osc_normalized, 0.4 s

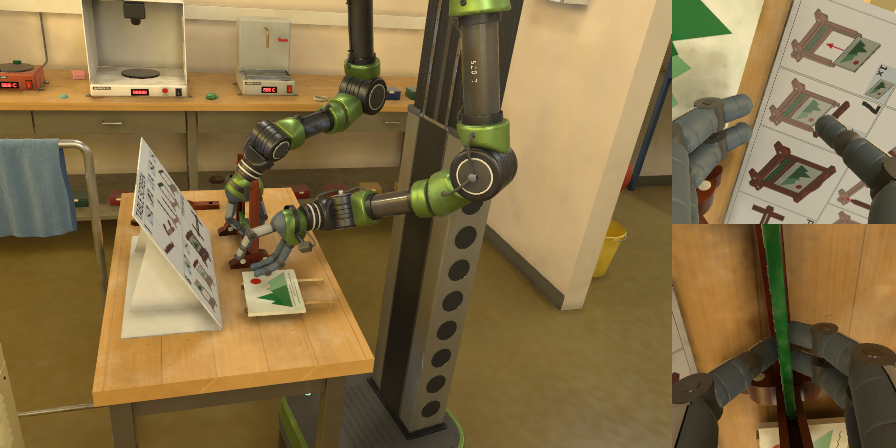R 351 -120 62, -9 0 -100, -99 8 9, 1, tips 0 -10 144, 12 9 146, -12 8 146. L 400 67 88, 77 -2 -64, 64 14 76, 45, tips 0 32 146, 12 -31 146, -12 -31 147. Base. Camera 704 1096 721, -39 -81 -45, -91 40 8

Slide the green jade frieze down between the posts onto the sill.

[-0.003, -0.002, -0.019, 0.000, 0.000, 0.000, 1.00, 0.000, 0.000, 0.000, 0.000, 0.000, 0.000, 0.000, 0.000, 0.000, -0.003, -0.001, 0.001, 0.000, 0.000, 0.000, 0.29, 0.000, 0.000, 0.000, 0.000, 0.000, 0.000, 0.000, 0.000, 0.000, 0.000, 0.000, 0.000]
